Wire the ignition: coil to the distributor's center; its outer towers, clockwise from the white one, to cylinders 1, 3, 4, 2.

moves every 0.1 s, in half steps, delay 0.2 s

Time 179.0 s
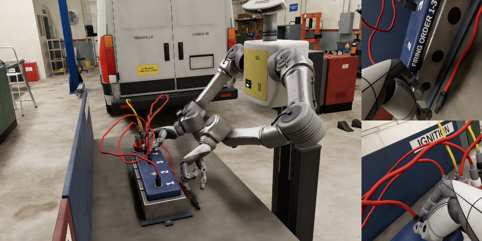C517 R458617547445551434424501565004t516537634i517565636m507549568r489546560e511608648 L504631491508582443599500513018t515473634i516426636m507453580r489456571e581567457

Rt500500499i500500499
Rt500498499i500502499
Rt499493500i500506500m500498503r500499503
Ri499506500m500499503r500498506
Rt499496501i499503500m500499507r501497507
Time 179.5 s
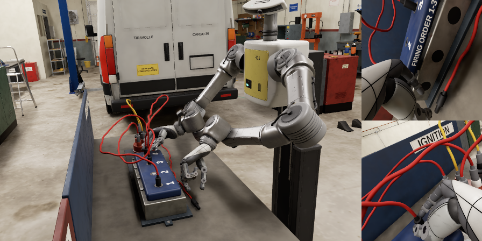C517 R458616547445550434424501565007t516535633i517568635m507549568r489546560e511608648 L504631490508582443599500513018t515473634i516426636m507453580r489456571e581567457

R504498506m499500507r500498507
R517488517i500499500m500500503e509510509
R530480530502498500500m500500502r500500503e523522520
R543476537502494500500m500500502
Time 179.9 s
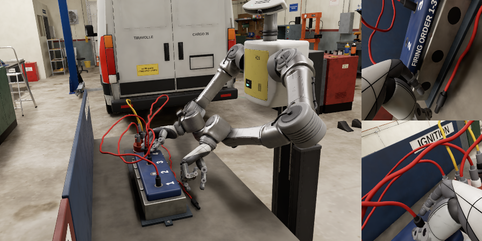C517 R458616547445551434424501565015t515529634i516573635m507547574r489543568e511608648 L504631490508582443599500513018t515473634i516426636m507453580r489456571e581567457

R551478538504492498500i500499500
R557480538504490498500m500500502r500500501
R563482539506486498500m500500502e507508539
R569488543508482497500m500500502e504504548
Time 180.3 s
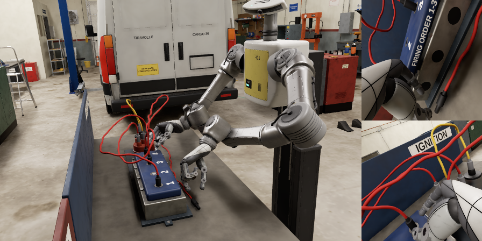C517 R466612554447552433421500562015t515529634i516572635m507547577r489543571e515612654 L505631491508582443599500513018t515473634i516426636m507453580r489456571e581567457

R570492549512480495500t500498500i500502500m500500502e504500554
R559502565519478493500e501494570
R544512578525474492500i500502500e493484588
R524522586529474492500t500499500e488472601
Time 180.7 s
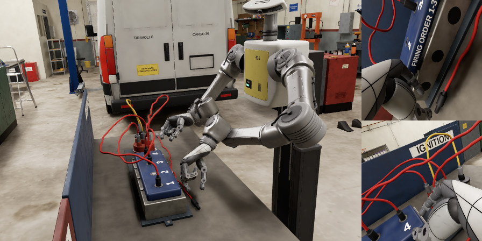C517 R480610563457558431415499552015t515529634i516572635m507547579r489543571e517614664 L504631490508582443599500513018t515473634i516426636m507453580r489456571e581567457

R507528589531476494500e486460605
R495532588533476494500e484450603
R487532587533478492500e485442597
R481528587535480495500e485436589
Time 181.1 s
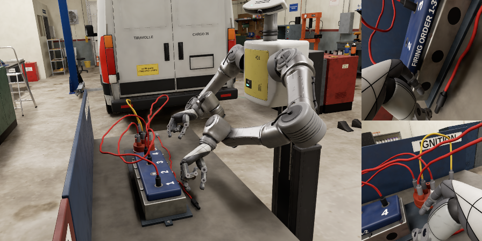C517 R486614580472572437407494535017t515527634i516574635m507547580r489543571e515609684 L504631491508582443599500513018t515473634i516426636m507453580r489456571e581567457

R481522585535482495500e486432579
R480518583535484495500e485430569
R478514583536486497500e485430561
R478508581536486499500e486430553
